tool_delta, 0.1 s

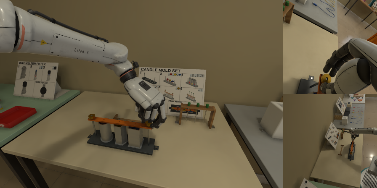R 29 343 435, 0 100 0, 87 0 -50, 25, tips 20 37 178, 33 84 177, 9 84 177, -14 61 79, -31 59 72. Base. Camera 495, -1 44 90, 100 2 0

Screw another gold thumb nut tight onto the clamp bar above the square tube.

R506508499499499497499t500504499i500504501m500504501r499500500l501500500 B500500500
